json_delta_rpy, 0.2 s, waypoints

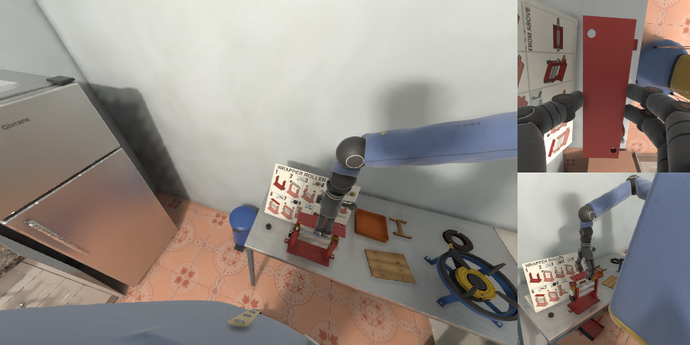R 572 -70 224, -3 0 -100, -100 -4 3, 49, tips 0 -36 176, 15 36 178, -15 36 178. Camera 134 26 878, 66 28 -70, 38 -92 0

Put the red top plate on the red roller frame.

{"arm": {"position": {"x": -15.6, "y": 5.1, "z": -3.1}, "rotation": {"roll": 0.0, "pitch": 0.1, "yaw": 0.0}, "grip": 0.23, "thumb": {"thumb_x": 0.0, "thumb_y": 33.3, "thumb_z": -12.6}, "index": {"index_x": 0.0, "index_y": -27.9, "index_z": -8.0}, "middle": {"middle_x": 0.0, "middle_y": -26.8, "middle_z": -7.8}}}
